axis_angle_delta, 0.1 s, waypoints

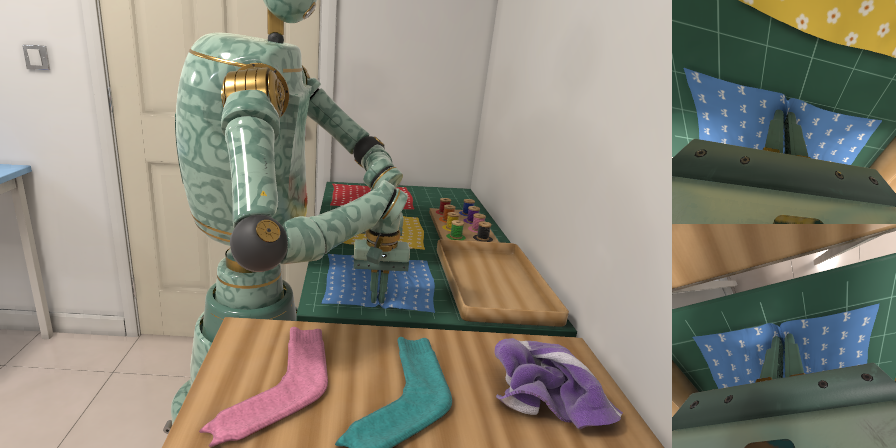R 338 -279 13, 0 0 -100, -100 -1 0, 5. L 340 -88 13, -1 0 -100, 100 0 -1, 4. Base. Camera 270 -1187 521, -3 93 -36, 100 5 4

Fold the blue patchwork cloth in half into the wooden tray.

right position: 0.0 -0.1 -0.2; rotation: 0.74 -0.04 -0.67 0.6; gripper: 0.7
left position: 0.0 0.0 -0.3; rotation: -0.08 0.93 -0.35 0.2; gripper: 0.7
base: 0.1 0.0 0.0
